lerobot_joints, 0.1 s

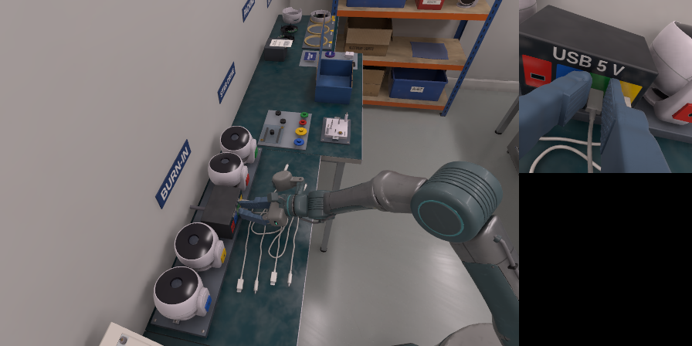R joints 25 42 100 130 42 28, 773 -209 74, 94 13 -32, 14 -99 2, 16. Torso joints 27. Base. Camera 463 276 866, 30 -59 -75, -92 -39 -6
{"j1.pos": 25.2, "j2.pos": 41.9, "j3.pos": 100.4, "j4.pos": 130.3, "j5.pos": 42.4, "j6.pos": 28.0, "grip.pos": 18, "t1.pos": 27.3, "forward.pos": 0.0, "left.pos": 0.0, "turn_left.pos": 0.0}

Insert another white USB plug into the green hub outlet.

{"j1.pos": 25.3, "j2.pos": 41.8, "j3.pos": 100.6, "j4.pos": 130.3, "j5.pos": 42.4, "j6.pos": 28.0, "grip.pos": 33, "t1.pos": 27.3, "forward.pos": 0.1, "left.pos": 0.0, "turn_left.pos": 0.0}
